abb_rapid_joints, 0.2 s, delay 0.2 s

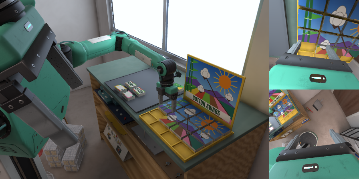R joints -1 122 46 114 -47 87 -151, 408 -298 520, 35 19 -92, 30 -95 -8, 110. L joints 81 65 -91 109 -96 78 -95, 545 347 66, 5 -7 -100, 65 -76 8, 90. Torso joints 612. Base. Camera 537 -505 673, -15 84 -51, 99 15 -5
T_ROB_R: MoveAbsJ [-0.9,122.2,45.6,113.9,-46.8,86.7,-150.9], vmax, fine, tool0;
T_ROB_R: g_MoveTo 110.0;
T_ROB_L: MoveAbsJ [81.3,64.9,-90.9,109.0,-95.8,78.1,-95.3], vmax, fine, tool0;
T_ROB_L: g_MoveTo 90.4;
Set_torso [612.2];
Set_base [0.0,0.0,0.0];

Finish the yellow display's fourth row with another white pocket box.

T_ROB_R: MoveAbsJ [-1.0,122.2,45.5,113.9,-46.9,86.7,-150.9], vmax, fine, tool0;
T_ROB_L: MoveAbsJ [80.9,74.8,-90.9,107.2,-94.3,78.3,-106.3], vmax, fine, tool0;
